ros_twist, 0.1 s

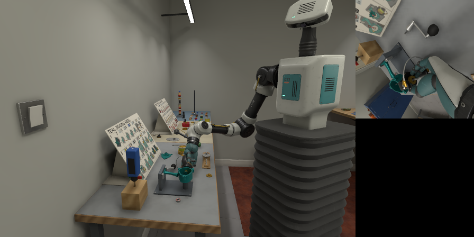R 472 -202 871, 40 91 -9, 26 -21 -94, 24, tips 16 27 124, 24 66 125, 6 67 125, -10 41 57, -22 41 52. Base. Camera 852 628 1300, -37 -91 -21, -92 38 -2

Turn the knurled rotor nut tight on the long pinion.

twist: {linear: {x: 0.000, y: 0.004, z: 0.004}, angular: {x: -1.08, y: -1.80, z: 0.02}}
gripper: {position: 0.006}
thumb: {thumb_x: 0.000, thumb_y: 0.000, thumb_z: 0.000}
index: {index_x: 0.000, index_y: 0.000, index_z: 0.000}
middle: {middle_x: 0.000, middle_y: 0.000, middle_z: 0.000}
ring: {ring_x: 0.000, ring_y: 0.000, ring_z: 0.000}
little: {little_x: 0.000, little_y: 0.000, little_z: 0.000}
cmd_vel: {linear: {x: 0.000, y: 0.000}, angular: {z: 0.00}}
